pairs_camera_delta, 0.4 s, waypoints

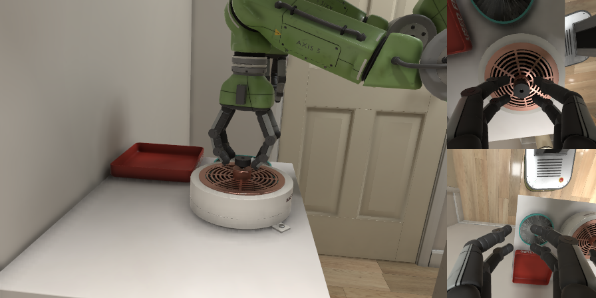R 111 -133 862, -4 96 29, 3 29 -96, 30, tips 18 -23 147, 18 23 147, -18 23 147, -18 -23 147. L 36 14 642, -5 96 29, 95 13 -27, 39, tips 18 27 147, 18 -27 146, -18 -27 146, -18 28 147. Base. Camera 298, 5 -96 -29

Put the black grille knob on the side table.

R: position x=+0 y=+0 z=+0 grip=-1 index index_x=+0 index_y=+0 index_z=+0 middle middle_x=+0 middle_y=+0 middle_z=+0 ring ring_x=+0 ring_y=+0 ring_z=+0 | L: position x=-6 y=+1 z=-2 rotation rx=-2.4 ry=+50.5 rz=+15.2 grip=-2 thumb thumb_x=+0 thumb_y=-1 thumb_z=+0 index index_x=+0 index_y=+1 index_z=+0 middle middle_x=+0 middle_y=+0 middle_z=+0 ring ring_x=+0 ring_y=-2 ring_z=+0 | base forward=+0 left=+0 turn_left=+0.0
